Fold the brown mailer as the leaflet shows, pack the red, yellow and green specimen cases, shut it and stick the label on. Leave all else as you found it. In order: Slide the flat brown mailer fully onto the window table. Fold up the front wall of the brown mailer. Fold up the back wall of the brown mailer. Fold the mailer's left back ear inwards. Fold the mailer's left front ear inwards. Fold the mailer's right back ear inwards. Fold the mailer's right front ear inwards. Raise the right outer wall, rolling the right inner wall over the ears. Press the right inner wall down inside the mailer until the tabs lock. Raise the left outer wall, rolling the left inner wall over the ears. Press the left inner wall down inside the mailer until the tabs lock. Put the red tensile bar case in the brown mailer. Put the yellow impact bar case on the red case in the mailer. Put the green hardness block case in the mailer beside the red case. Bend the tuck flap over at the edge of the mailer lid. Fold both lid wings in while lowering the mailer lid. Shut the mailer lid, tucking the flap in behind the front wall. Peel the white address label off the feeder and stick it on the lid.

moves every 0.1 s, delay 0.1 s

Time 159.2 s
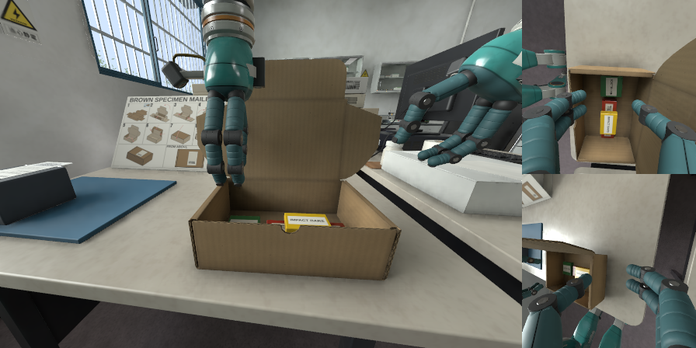C518 R561509320451584524587549506048t500467646i512533647m488532647e634450247 L490516313500600500506500600064t500541645i512460647m488460647e416451309 E507518

B486500500
B472500500
B458501500
B449501500
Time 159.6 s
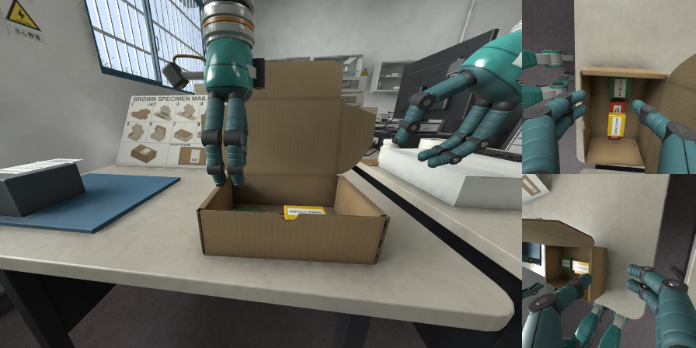C519 R561509320451584523587549506048t500467646i512533647m488532647e634450246 L490516313500600499507501600064t500541645i512460647m488460647e416451309 E507518

B445501500
B446501500
B454501500
B465500500
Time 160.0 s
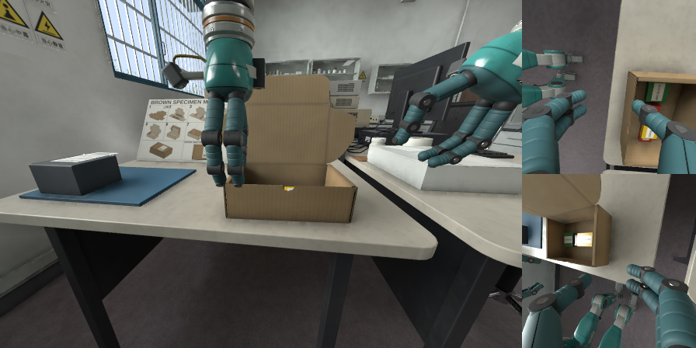C518 R561508320451584524587549507048t500467646i512533647m488532647e635450250 L490516313500600500507500600064t500541645i512460647m488460647e417452313 E507518

B480500500
hold
hold
hold
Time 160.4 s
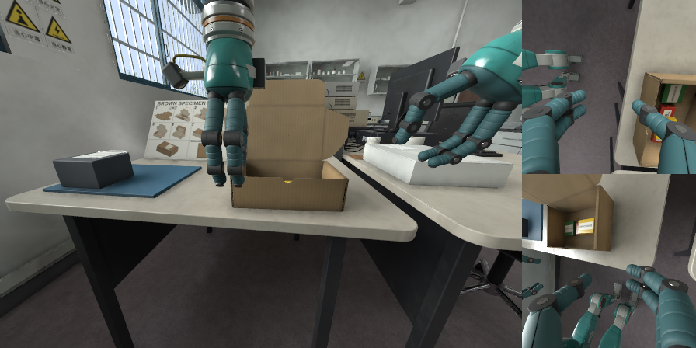C518 R561509320451584524587549506048t500467646i512533647m488532647e634450247 L490516313500600500507500600064t500541645i512460647m488460647e416452310 E507518

hold
hold
hold
hold
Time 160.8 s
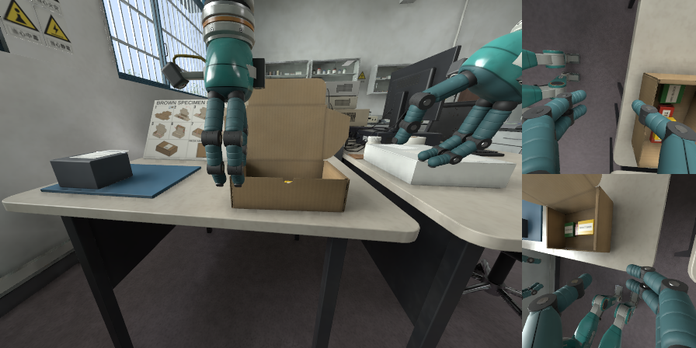C518 R561509320451584524587549506048t500467646i512533647m488532647e634450247 L490516313500600500507500600064t500541645i512460647m488460647e416452310 E507518

R486504513 L494491519499500491500
R472507525 L489481537499500481500
R466509529 L485478545499499478500
R467509529 L486478545499500478500
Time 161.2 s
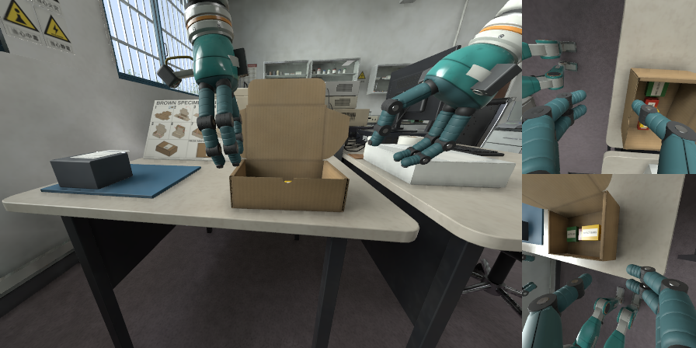C518 R553511327451584524587549506048t500467646i512533647m488532647e631453255 L488511323518598499506500600064t500541645i512460647m488460647e407452306 E507518

R469509529 L488478545499500478500
R470509527501500500500e477507534 L487479544499499478500
R477511520 L487479544498498477500
R486512513 L488478544498497476500
